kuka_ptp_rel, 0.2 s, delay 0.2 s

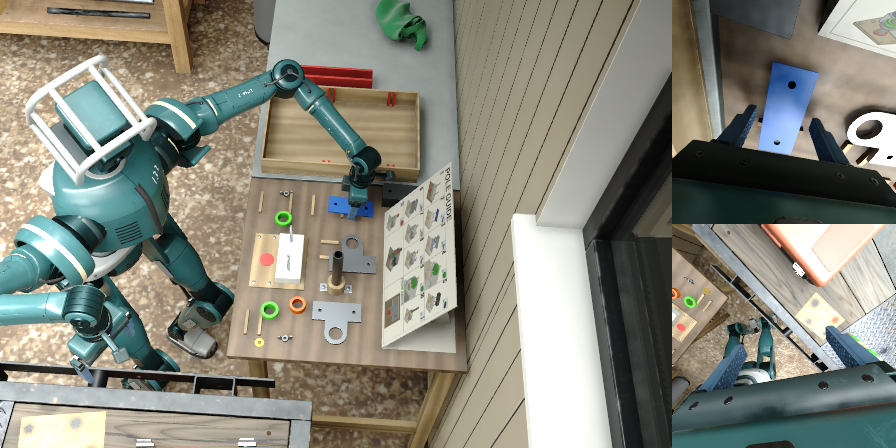R joints -5 127 33 102 -47 103 -150, 342 -338 411, 0 0 -100, 0 -100 0, 110. L joints 96 70 -120 81 -79 73 -141, 426 471 28, -12 -7 -99, 51 -86 0, 74. Torso joints 391. Base. Camera 1015 -642 1871, -27 47 -84, 84 54 4

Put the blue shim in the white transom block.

R: PTP_REL {A1 0.00, A2 0.03, A3 0.02, A4 -0.08, A5 0.03, A6 0.05, A7 -0.04}
L: PTP_REL {A1 -0.33, A2 0.11, A3 0.58, A4 0.04, A5 -0.22, A6 0.24, A7 0.06}
